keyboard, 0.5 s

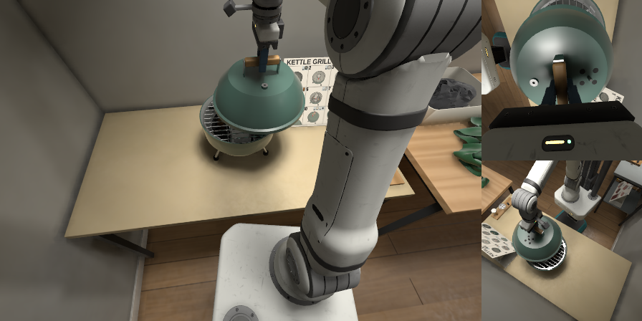R 61 347 559, 0 100 1, -13 -1 99, 20. Camera 1490, 0 84 54, 100 0 0

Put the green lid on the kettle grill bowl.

> a61 f50 w14 e1 x10
